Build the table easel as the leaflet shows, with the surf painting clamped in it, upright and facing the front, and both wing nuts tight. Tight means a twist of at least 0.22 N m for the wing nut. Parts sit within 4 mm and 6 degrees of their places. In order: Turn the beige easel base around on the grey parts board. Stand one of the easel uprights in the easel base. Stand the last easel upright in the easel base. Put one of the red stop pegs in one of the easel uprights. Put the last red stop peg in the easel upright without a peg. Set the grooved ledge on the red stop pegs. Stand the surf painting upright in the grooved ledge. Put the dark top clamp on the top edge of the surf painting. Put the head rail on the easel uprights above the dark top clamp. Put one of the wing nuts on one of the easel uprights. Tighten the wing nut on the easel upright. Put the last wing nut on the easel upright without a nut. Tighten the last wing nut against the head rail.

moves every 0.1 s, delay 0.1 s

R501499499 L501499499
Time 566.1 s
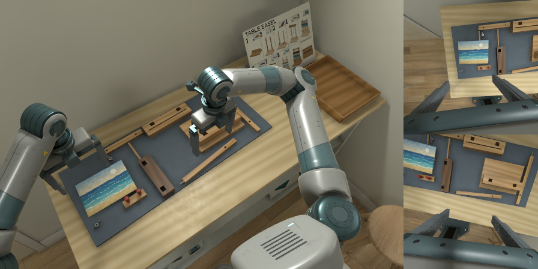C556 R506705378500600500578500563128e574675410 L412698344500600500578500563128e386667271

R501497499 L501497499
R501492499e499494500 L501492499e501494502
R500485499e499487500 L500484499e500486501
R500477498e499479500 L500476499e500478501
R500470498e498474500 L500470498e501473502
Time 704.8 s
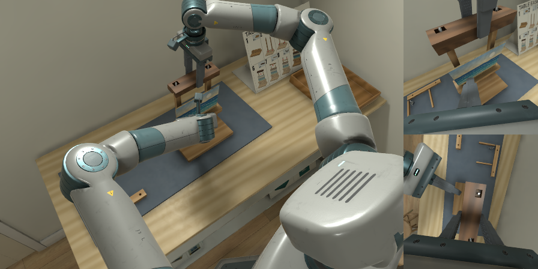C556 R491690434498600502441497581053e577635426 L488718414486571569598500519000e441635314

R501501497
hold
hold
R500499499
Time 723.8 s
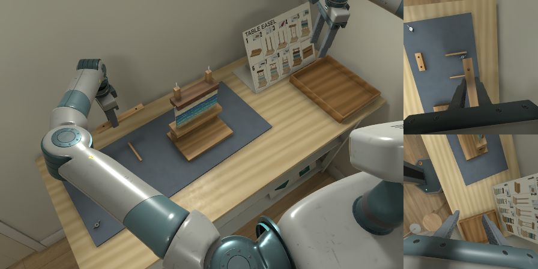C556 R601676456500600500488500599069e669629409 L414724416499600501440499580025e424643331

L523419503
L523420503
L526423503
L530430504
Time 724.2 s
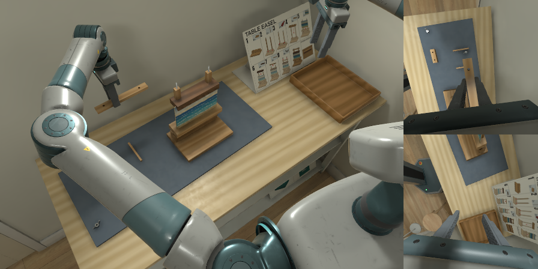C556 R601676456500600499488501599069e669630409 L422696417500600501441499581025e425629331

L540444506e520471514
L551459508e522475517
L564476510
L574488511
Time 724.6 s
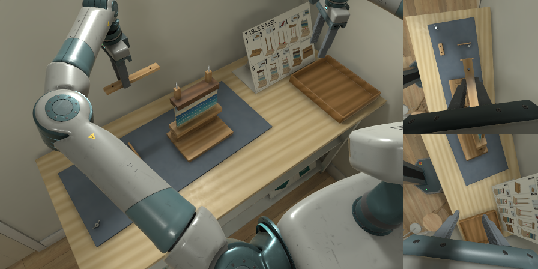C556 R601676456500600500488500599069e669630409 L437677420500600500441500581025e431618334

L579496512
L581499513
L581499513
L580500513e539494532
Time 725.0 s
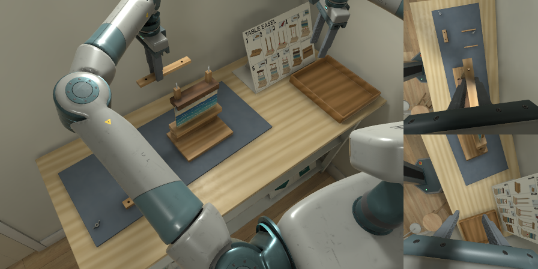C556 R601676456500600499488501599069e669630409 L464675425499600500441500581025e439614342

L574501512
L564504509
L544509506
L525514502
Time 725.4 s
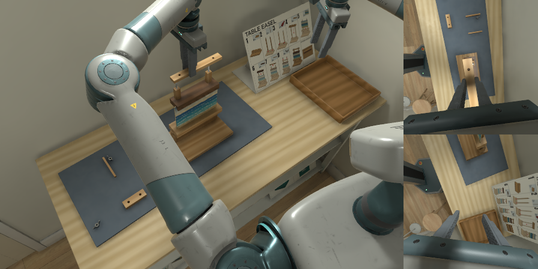C556 R601676456500600499488501599069e669630409 L490676430499600500441500581025e452612351

L509515500
L502511499
L499506499
hold
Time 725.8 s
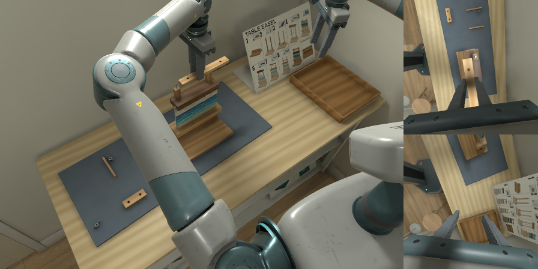C556 R601676456500600499488501599069e669630409 L494681430500600500441500581025e455614354

L500500498
hold
hold
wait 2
L498499498
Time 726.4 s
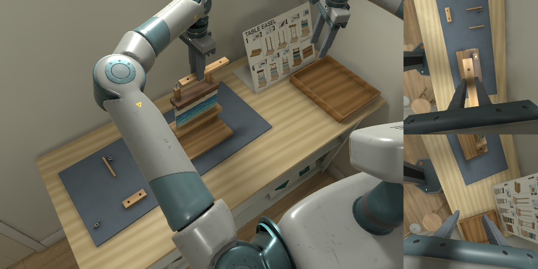C556 R601676456500600499488501599069e669630409 L494682430500600500441500581025e455614354

hold
L498499498
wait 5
L498499498
L497499498
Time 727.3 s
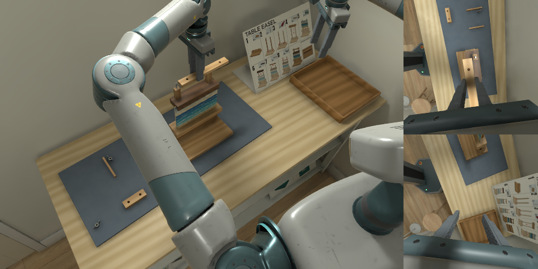C556 R601676456500600499488501599069e669630409 L494682430500600500441500581025e454614354

L494499498
L492500499
L488500499
L486500499
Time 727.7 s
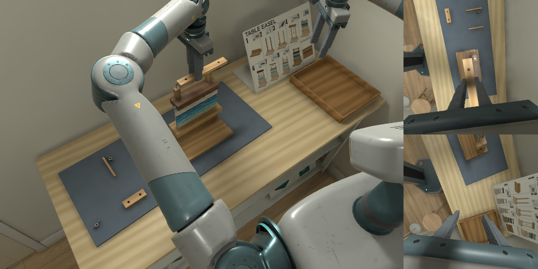C556 R601676456500600499488501599069e669630409 L492682430500600500441500581025e453615354

L485500499
L485500499
L487500499
L489499499
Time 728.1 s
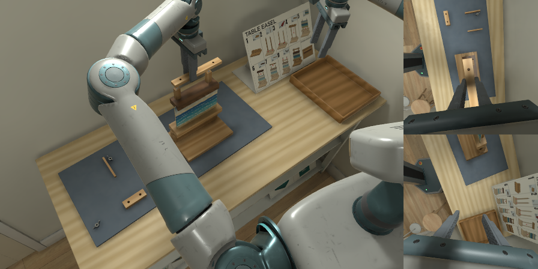C556 R601676456500600499488501599069e669630409 L487682431500600500441500581025e451616352

L492499499
L494499499
hold
hold
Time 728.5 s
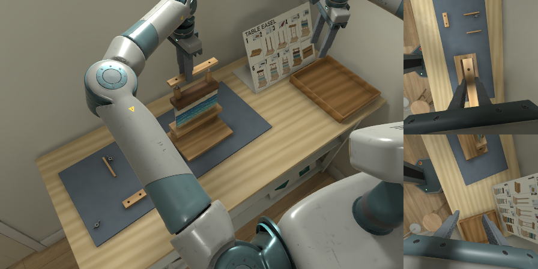C556 R601676456500600499488501599069e669630409 L484682431500600500441500581025e450616352

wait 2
L500500499
L500501499
L500503499
L499504498
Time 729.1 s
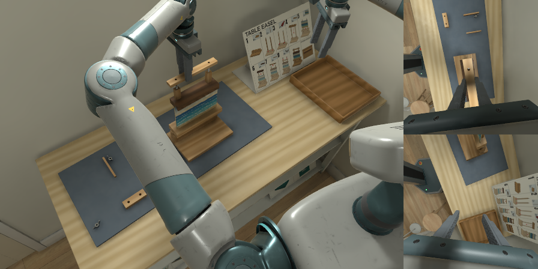C556 R601676456500600499488501599069e669630409 L484683431500600500441500581025e450616352

L499504498
L499505498
L500505498
L500505498
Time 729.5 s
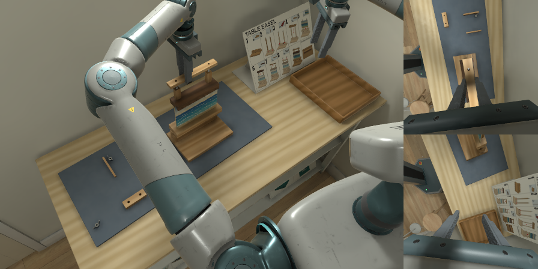C556 R601676456500600499488501599069e669630409 L484684431500600500441500581025e450617352

L500505498
L499506498
L499506498
L499505498
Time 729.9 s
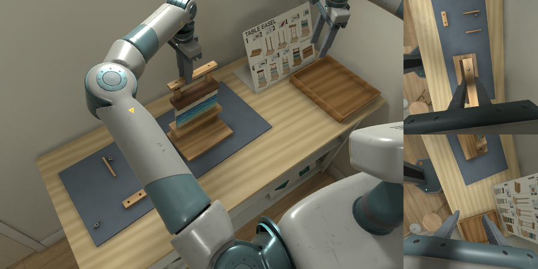C556 R601676456500600499488501599069e669630409 L484687431500600500441500581025e450618352

L500505498
L500505498
L500505498
L499504499
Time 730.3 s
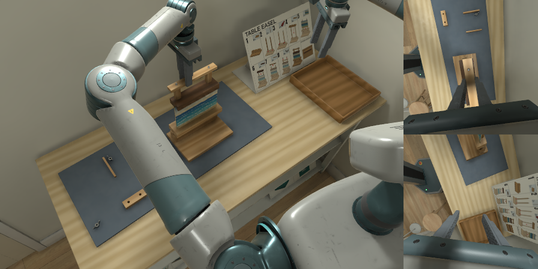C556 R601676456500600499488501599069e669630409 L484689431500600500441500581025e449620352

hold
L499501499
hold
hold
L500500498500500500516
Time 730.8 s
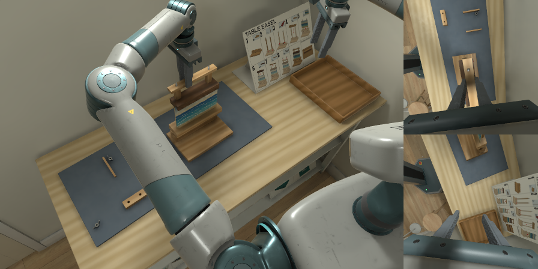C556 R601676456500600500488500599069e669630409 L484690431500600500441500581025e449620353

hold
hold
hold
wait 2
L499492498
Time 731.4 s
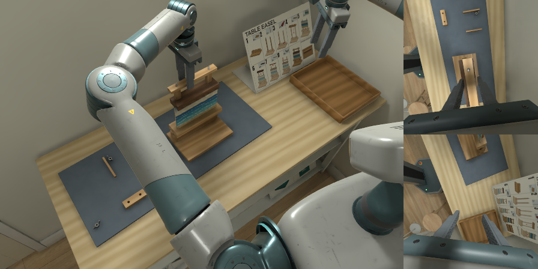C556 R601676456500600499488501599069e669630409 L484691431500600500441500581041e449620353

L498484498500499500500
L495472497500497500500
L490466494500493500514e502482495
L475469488500483500500
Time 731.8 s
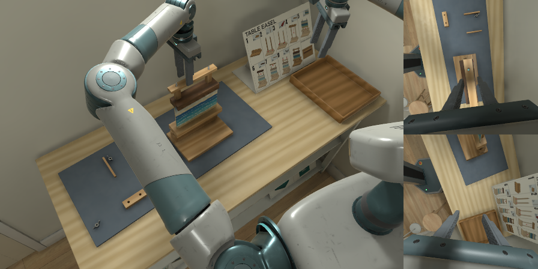C556 R601676456500600499488501599069e669630409 L483684431500600500439500580041e450618352

L459479482500471500500
L444490477500461500500
L436496474500456500500
L433499472500453500500
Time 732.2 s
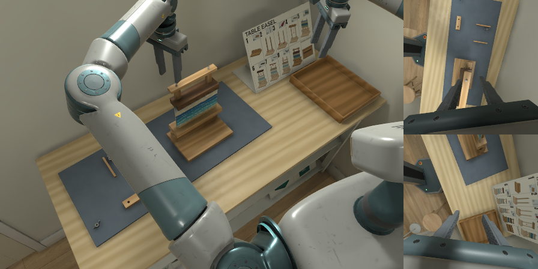C556 R601676456500600499488500599069e669630409 L469678425500600500415500553055e444613345

L433500472500452500500
L433499472500452500500e475499469
L434499472500453501500
L436503473500453501500
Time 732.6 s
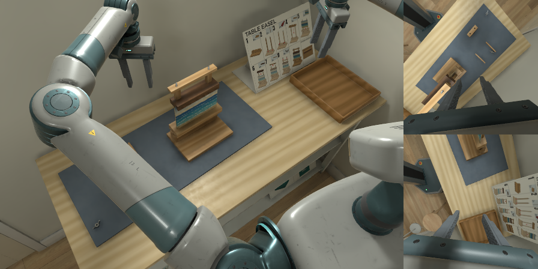C556 R601676456500600499488501599069e669630409 L445678416500600500400500497055e432612332

L441510475500453501500
L449524479500452500500
L459537483500452500500
L469551487500452500500
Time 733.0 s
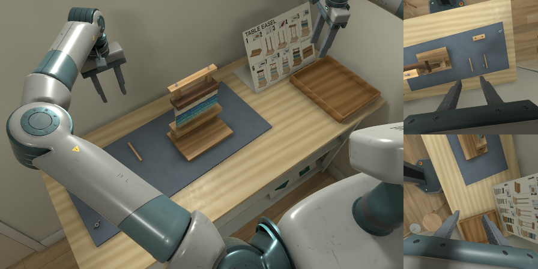C556 R601676456500600500488500599069e669630409 L425683408500600500419500442055e425614322

L476560490500452501500e491524498
L480566490500452501500e493525501
L481567491500453501500e494528502
L481567491500453500500e495531504
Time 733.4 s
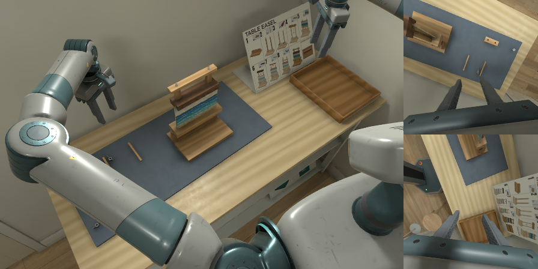C556 R601676456500600500488500599069e669630409 L415705404500600500465500406055e420622320

L481567491501452500500e496531506
L481568491501452500500e496538506
L481567491501453501500e497541506
L482566492500455501500e500543507
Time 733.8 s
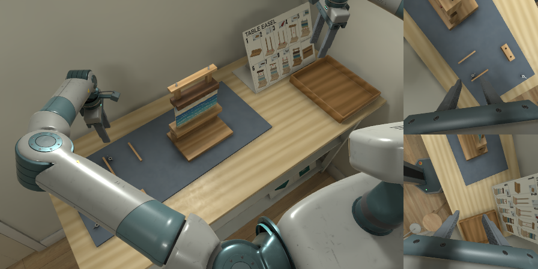C556 R601676456500600500488500599069e669630409 L408729401500600500523500403055e418633320

L484561493500459500500e503539509
L489553495501470500500e504533510
L494542496501482501500
L498529498501492501500
